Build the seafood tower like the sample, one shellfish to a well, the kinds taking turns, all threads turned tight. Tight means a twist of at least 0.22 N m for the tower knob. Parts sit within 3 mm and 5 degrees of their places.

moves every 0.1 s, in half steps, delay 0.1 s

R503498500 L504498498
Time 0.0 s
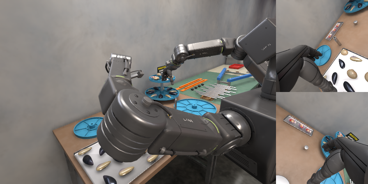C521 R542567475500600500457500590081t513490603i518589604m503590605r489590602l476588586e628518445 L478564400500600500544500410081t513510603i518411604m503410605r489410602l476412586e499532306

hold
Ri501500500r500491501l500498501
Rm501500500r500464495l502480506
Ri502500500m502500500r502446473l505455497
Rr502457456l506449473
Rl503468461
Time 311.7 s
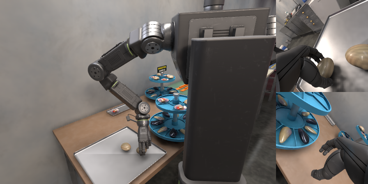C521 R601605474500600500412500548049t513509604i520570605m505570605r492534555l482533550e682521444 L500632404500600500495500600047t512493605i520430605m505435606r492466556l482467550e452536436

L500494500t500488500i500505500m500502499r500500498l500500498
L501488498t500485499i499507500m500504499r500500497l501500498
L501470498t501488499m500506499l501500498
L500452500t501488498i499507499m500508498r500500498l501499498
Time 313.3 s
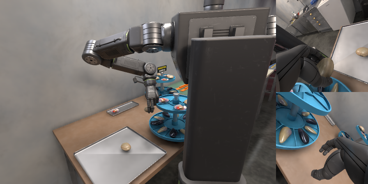C521 R601605474500600500412500548049t513509604i520570605m505570605r492534555l482533550e682521444 L513585429500600500491500600043t512490604i520433605m505436605r491466548l482466543e447515441

L603428545500496500500e586448625
L601458525e589472609
L584506511500496500500e579502583
L560546505
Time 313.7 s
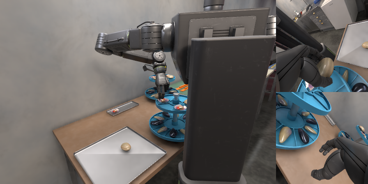C521 R602605474500600500412500548049t513509604i520570605m505570605r492534555l482533550e682521444 L528573438500600500489500599043t512490604i520433605m505436605r491465547l482465543e459507460

L536566501
L517564498
L507542498
L503522497
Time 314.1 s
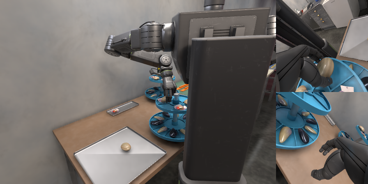C521 R602605474500600500412500548049t513509604i520570605m505570605r492534555l482533550e682521444 L536581439500600500488500599043t512490604i520433605m505436605r491465547l482465543e467512467

hold
L500502497
hold
hold
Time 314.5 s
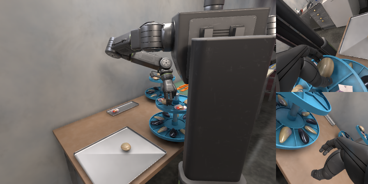C521 R602605474500600500412500548049t513509604i520570605m505570605r492534555l482533550e682521444 L536584439500600500488500599043t512490604i520433605m505436605r491465547l482465543e468513468

L500510497500494500500
L498518496500492500500t501490499i499504499m500505499r500499500
L498522496500492500500t500497500i500501500m500502500
L500518497t500501500i500499500m500499500r500501500
Lt500501500i500499500m500499500r500501500
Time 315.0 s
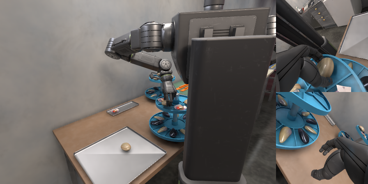C521 R602605474500600500412500548049t513509604i520570605m505570605r492534555l482533550e682521444 L536586439500600500485500599044t513490604i520433605m505436605r492464547l482465543e467515467

L500506497t500502500i500498500m500498500
L498502499t500502500i500497500m500498500
L498498499t500504500i500496500m500496500
L498494499t500502500m500495500r500500501l500500501
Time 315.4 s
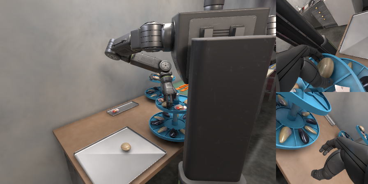C521 R602605474500600500412500548049t513509604i520570605m505570605r492534555l482533550e682521444 L536587439500600500484500599048t512493605i520430605m505433605r492465547l482465543e467516467

L500488497t500501500i500499500r500501503l500501503
L498474499500496500500t500499500l500502505
L497458500500490500500m500499500r500501505l500501503
L488440508500474500500r500500504
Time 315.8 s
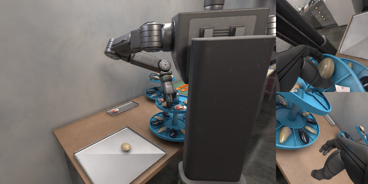C521 R602605474500600500412500548049t513509604i520570605m505570605r492534555l482533550e682521444 L536586439500600500484500599054t512495605i520428605m505429605r492466550l482466545e467515467

L476432519500458500500t500502500i500497500m500496500l501500501e436456445
L455444536500440500500t500508500i500492500m500491500r500500503e415452415
L436466553500428500500r500500502l500500501e402462386
L417498569500418500500t500505500l500500501
